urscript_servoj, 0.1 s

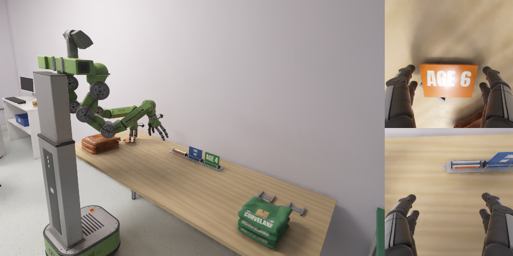R joints 27 -32 68 90 140 134 -163, 449 -341 179, 38 0 -93, 0 -100 0, 126, tips 19 -72 147, 18 72 146, -18 72 147, -18 -72 147. L joints -18 3 57 33 139 119 -157, 527 55 31, -4 4 -100, -71 -70 0, 126, tips 18 74 147, 18 -74 147, -18 -74 146, -18 74 147. Torso joints 733. Base. Camera -680 -1510 733, 76 58 -29, 62 -78 6
servoj([0.4795, -0.5553, 1.1850, 1.5731, 2.4495, 2.3461, -2.8450]) # right
rq_move(0) # right
set_thumb([0.019, -0.072, 0.147]) # right
set_index([0.018, 0.072, 0.146]) # right
set_middle([-0.018, 0.072, 0.147]) # right
set_ring([-0.018, -0.072, 0.147]) # right
servoj([-0.3191, 0.0555, 0.9977, 0.5795, 2.4187, 2.0726, -2.7450]) # left
rq_move(0) # left
set_thumb([0.018, 0.074, 0.147]) # left
set_index([0.018, -0.074, 0.147]) # left
set_middle([-0.018, -0.074, 0.146]) # left
set_ring([-0.018, 0.074, 0.147]) # left
set_torso([0.733])
set_base([0.000, 0.000, 0.0000])

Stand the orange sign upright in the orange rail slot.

set_index([0.018, 0.072, 0.147]) # right
servoj([-0.3189, 0.0602, 0.9747, 0.5827, 2.4336, 2.0473, -2.7305]) # left
